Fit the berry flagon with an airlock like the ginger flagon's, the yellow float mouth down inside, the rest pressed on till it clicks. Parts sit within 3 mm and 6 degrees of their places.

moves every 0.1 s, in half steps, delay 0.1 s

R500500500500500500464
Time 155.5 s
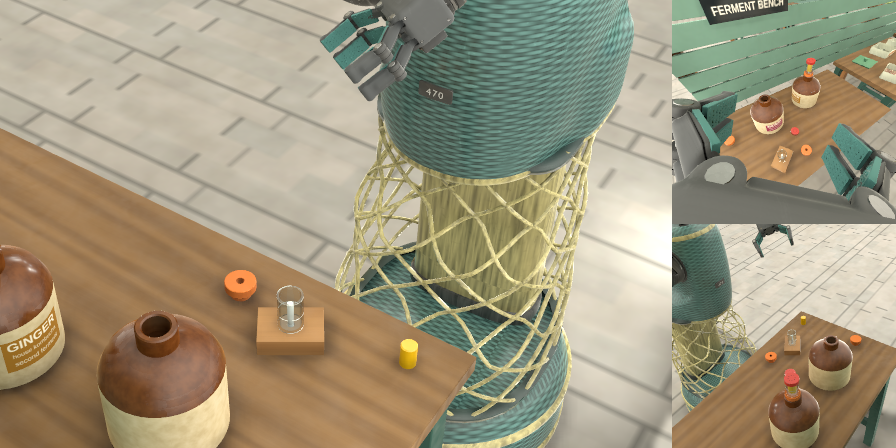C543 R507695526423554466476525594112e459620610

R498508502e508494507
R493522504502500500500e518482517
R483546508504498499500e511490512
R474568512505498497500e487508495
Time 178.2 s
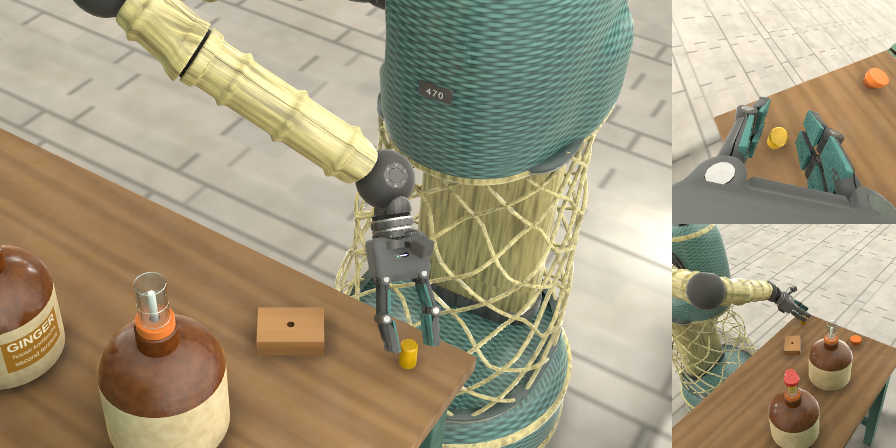C543 R534794503517571431403500476047e427688573

hold
hold
hold
R502500500500500500495
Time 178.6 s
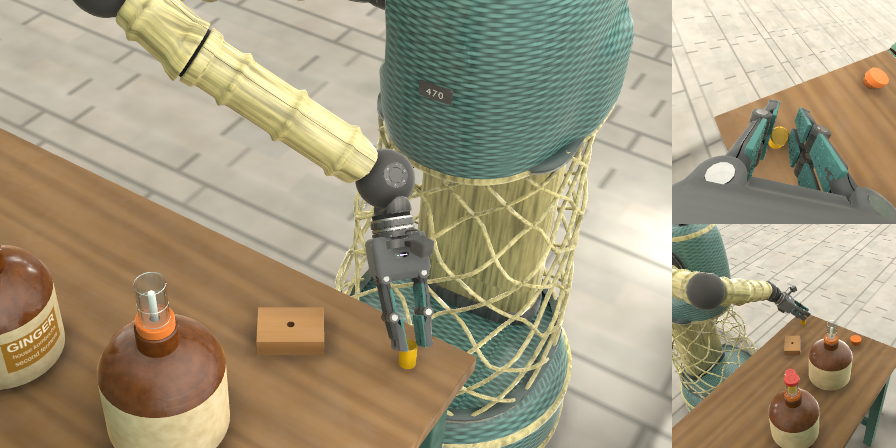C543 R534794503517571431403500476024e426688573

hold
R500490500
R498472498
R489450496
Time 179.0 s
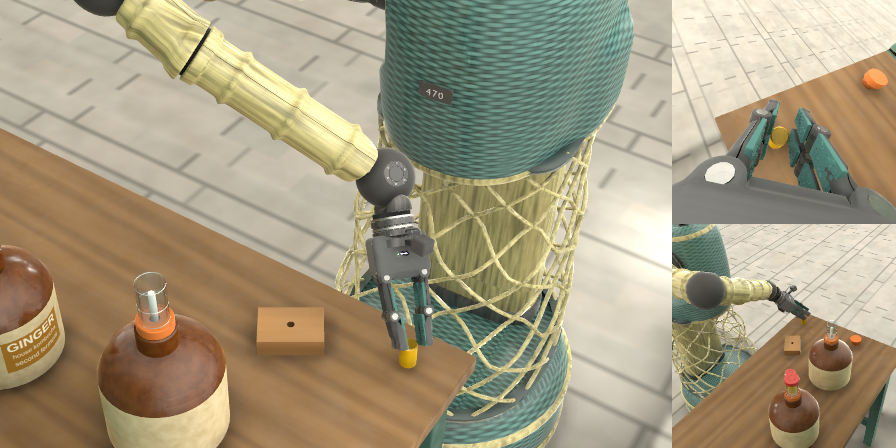C543 R534792503517571431403500476024e427687573

R474428493
R455416489500502500500
R437416483500506500500
R426422479500512500500e487428574
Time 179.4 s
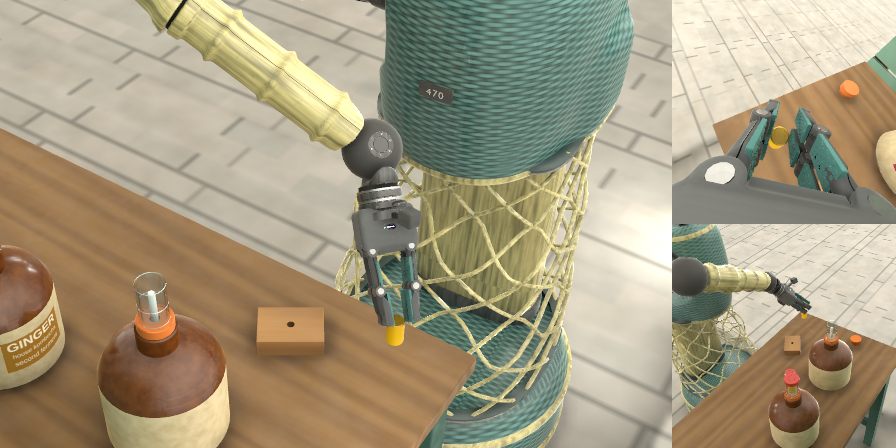C543 R526777501516571431403500477024e425674583

R422430480500518500500e492436569
R420432482500522500500
R418434481500524500500
R418434481500526500500
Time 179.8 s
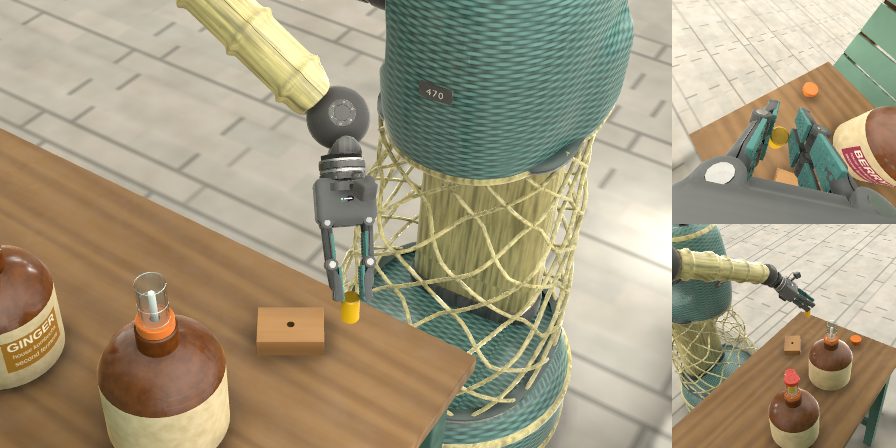C543 R509761497507570429400500490024e422660599

R418436481500526502500
R416436481500526502500
R416434481500526500500
R417436483500526500500
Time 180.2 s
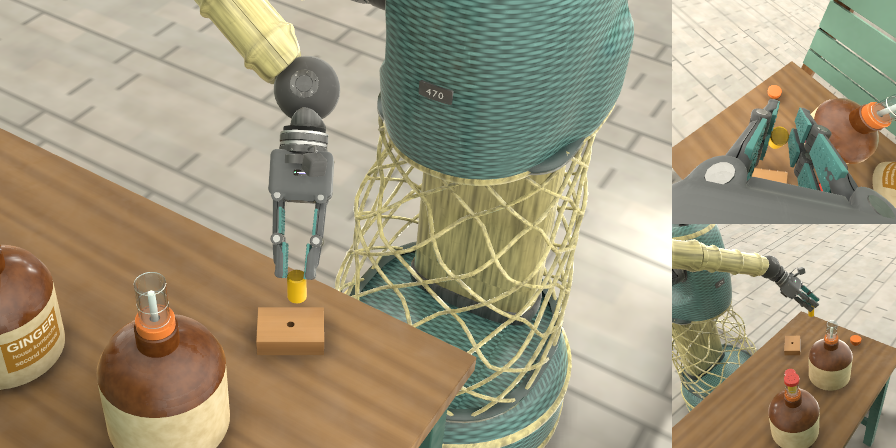C543 R491747493494571430400500509024e421651611

R417436483500526502500
R416434481500524502500
R418434481500522500500
R418438481500518500500
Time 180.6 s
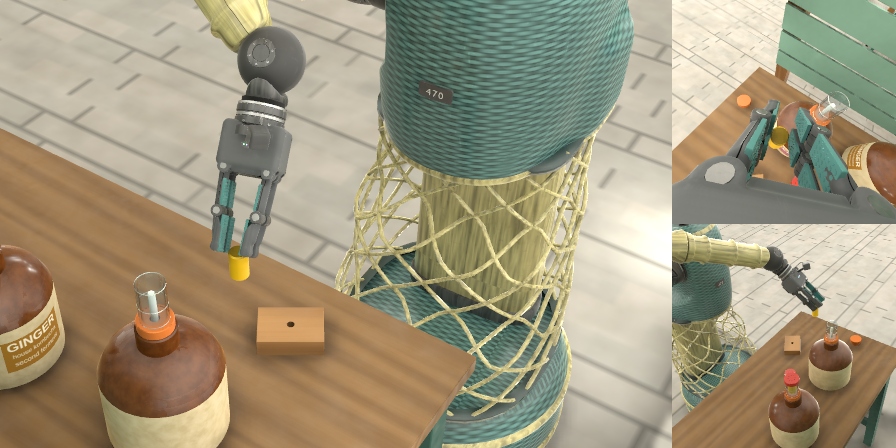C543 R472733489481571432404500527024e422646620

R420440478500514502500
R434452477
R455470481
R474486485498502500500
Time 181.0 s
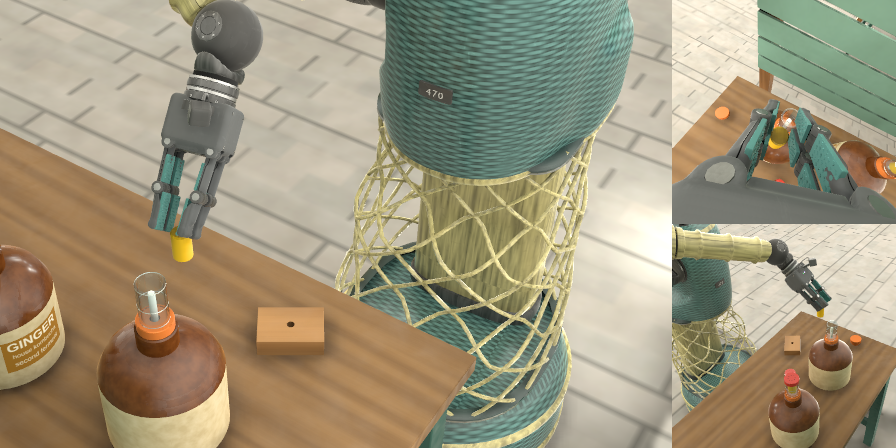C543 R456721484475571434406500535024e421644626

R488496492
R497498497
hold
hold
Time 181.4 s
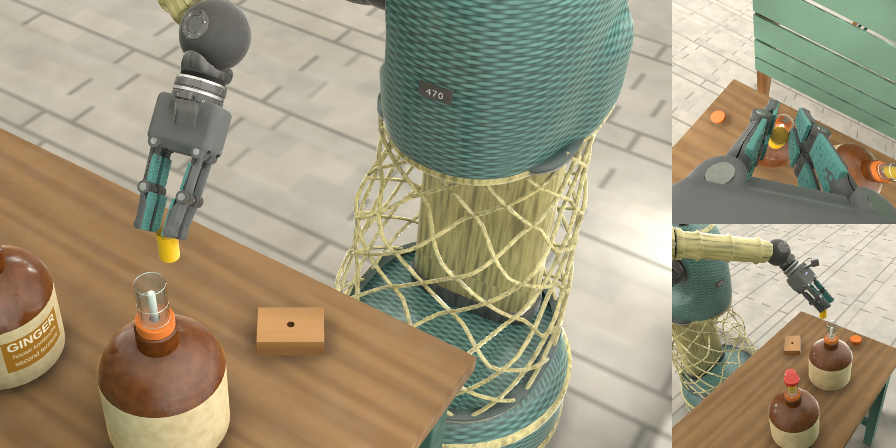C543 R454720483475571434407500536024e421644627

R500500500
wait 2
R488498482
R476500464
R475510460
R481522469
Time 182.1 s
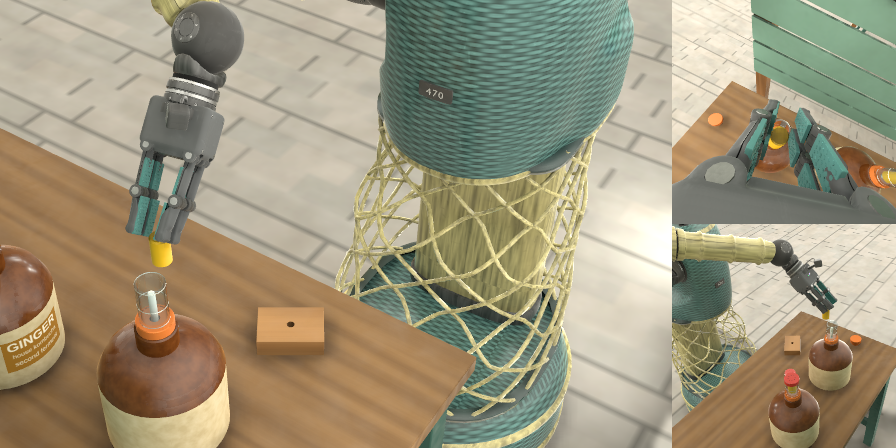C543 R451720479475571434407500536024e421645624

R490526484
R497526495
R500528500
R500528502
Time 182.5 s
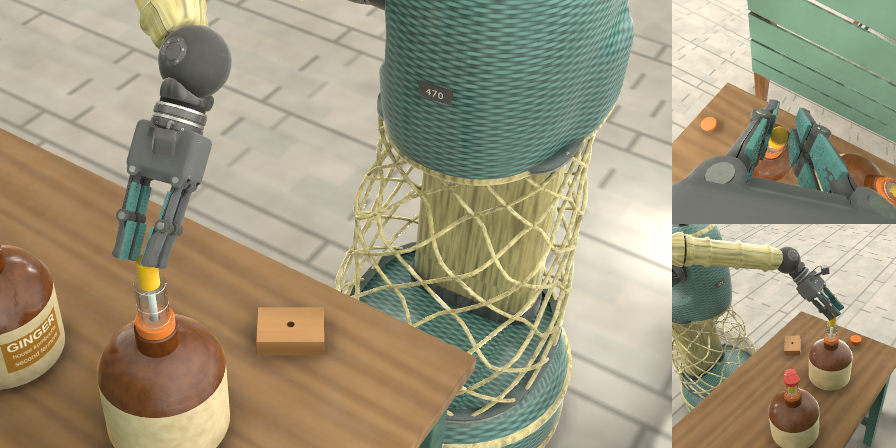C543 R448726475475571434407500536024e420648620

R500526500
R502522500
R502514500
hold
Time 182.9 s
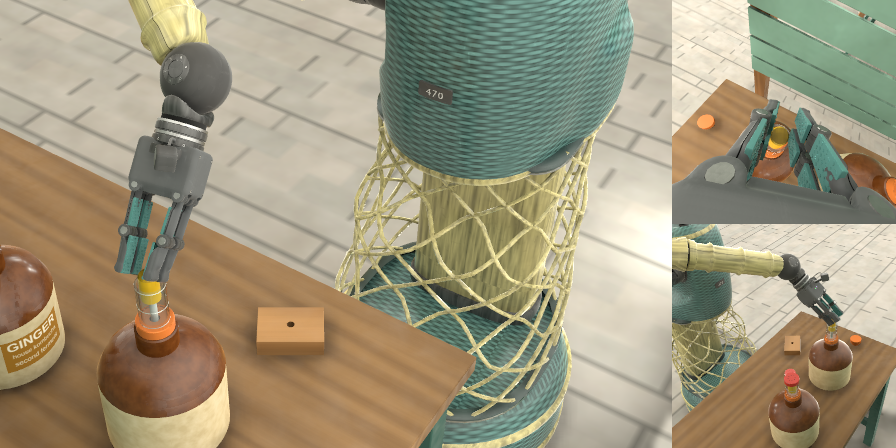C543 R448731475475571434407500536024e419650618

hold
hold
R500498500498500500540
R500498500498500500540
R500500500500500500540
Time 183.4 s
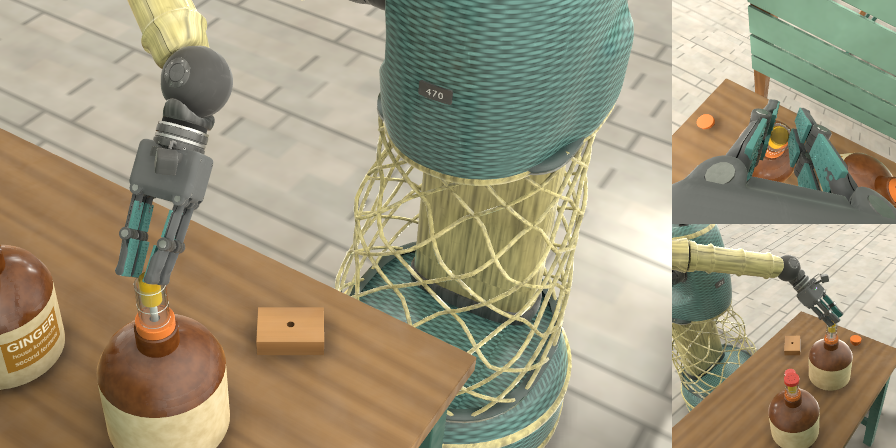C543 R448732475475570433407500536025e419650618

R502500500500500500532
hold
hold
R501492506
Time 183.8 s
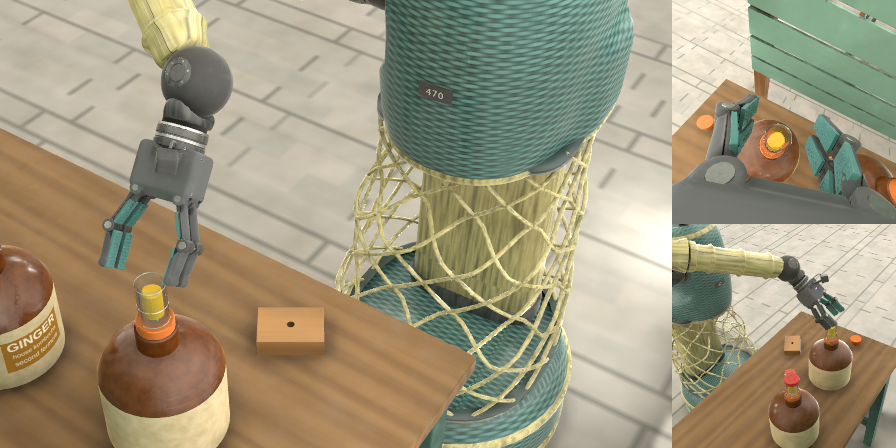C543 R448732475475570433407500536072e419650618

R505478513
R513466530
R520464555
R522486575
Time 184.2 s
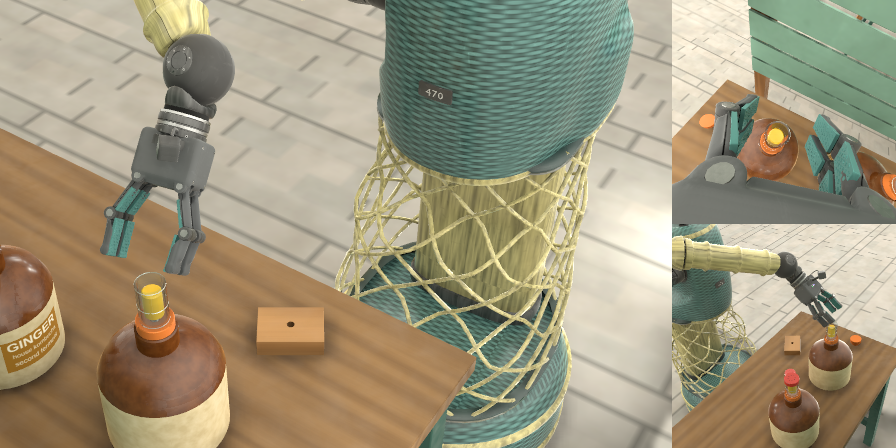C543 R449728478475570433407500536072e419648622

R519526586
R513562581
R509582572502502500500
R506590564502504500500e466540513
